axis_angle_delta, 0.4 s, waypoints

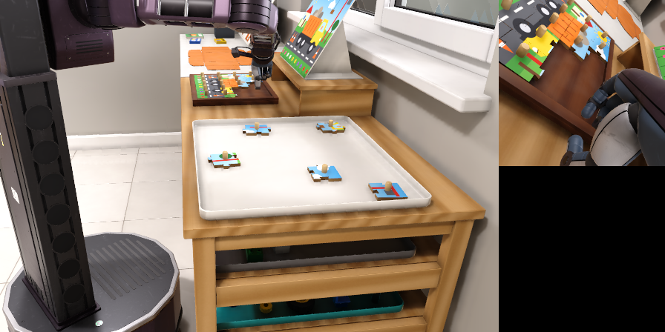R 512 -181 805, 5 2 -100, 66 75 4, 12, tips 14 22 91, 14 57 92, 5 37 62, -8 34 56, -18 32 50. Base. Camera -399 -1110 1161, 62 65 -43, 73 -68 2

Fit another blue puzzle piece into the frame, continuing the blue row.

position: -7.1 -13.9 -0.1; rotation: -0.01 0.04 -1.00 22.7; thumb: 0.0 0.0 0.0; index: 0.0 0.0 0.0; middle: 0.0 0.0 0.0; ring: 0.0 0.0 -0.1; little: 0.0 0.0 0.0
base: 0.0 0.0 0.0
